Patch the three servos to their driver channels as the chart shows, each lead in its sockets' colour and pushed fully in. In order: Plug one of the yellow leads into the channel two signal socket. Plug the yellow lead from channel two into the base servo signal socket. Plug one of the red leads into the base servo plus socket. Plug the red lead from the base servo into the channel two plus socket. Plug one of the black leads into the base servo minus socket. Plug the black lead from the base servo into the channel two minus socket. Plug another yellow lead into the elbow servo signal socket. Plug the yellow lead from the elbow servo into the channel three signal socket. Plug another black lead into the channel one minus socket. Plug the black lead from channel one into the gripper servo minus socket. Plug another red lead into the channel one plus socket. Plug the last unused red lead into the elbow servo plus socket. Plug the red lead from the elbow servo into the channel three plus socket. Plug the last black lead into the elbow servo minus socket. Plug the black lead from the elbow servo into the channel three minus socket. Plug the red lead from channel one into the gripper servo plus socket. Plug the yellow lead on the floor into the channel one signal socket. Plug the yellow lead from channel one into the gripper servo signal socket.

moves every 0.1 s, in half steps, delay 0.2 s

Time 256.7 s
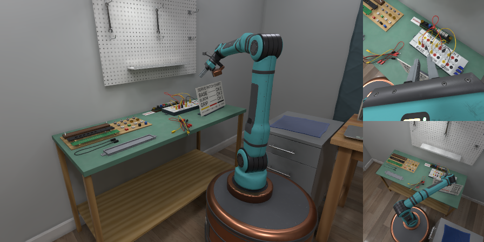C520 R532553644434574510503489599019

R503486459488546520500
R502488459488544521500
R500488461485544522500
R500490460485542524500
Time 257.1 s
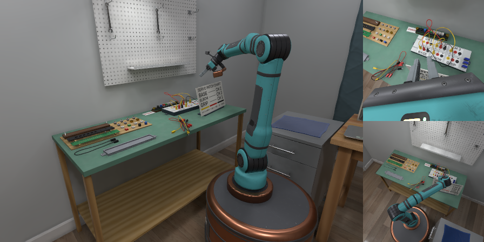C520 R532551638431568523529498596019

R500490461484542526500
R500492462484542527500
R500492462483540527500
R499494463483540529500
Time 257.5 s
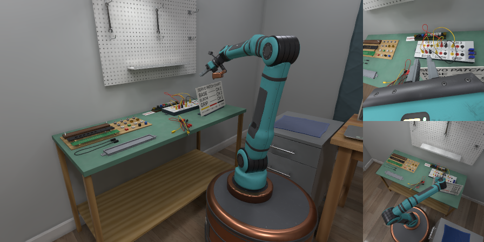C520 R532550632429561534550511586019

R500494464481538530500
R501496464481536532500
R499498464482536531500
R497498465480534532500
